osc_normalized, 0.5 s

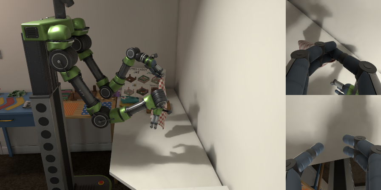R 559 -175 200, -15 10 -98, -26 -96 -6, 33, tips 0 -26 146, 12 25 147, -12 25 147. L 626 31 447, 68 -1 -73, 42 -81 40, 0, tips 0 3 142, 12 -4 145, -12 -7 145. Base. Camera 427 -1431 914, 5 92 -38, 100 -5 0

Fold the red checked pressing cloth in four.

[0.000, 0.000, 0.000, 0.000, 0.000, 0.000, 0.47, 0.000, 0.000, 0.000, 0.000, 0.000, 0.000, 0.000, 0.000, 0.000, -0.067, 0.017, 0.110, -0.024, -0.046, 0.024, 1.00, 0.000, 0.000, 0.000, 0.000, 0.000, 0.000, 0.000, 0.000, 0.000, 0.000, 0.000, 0.000]
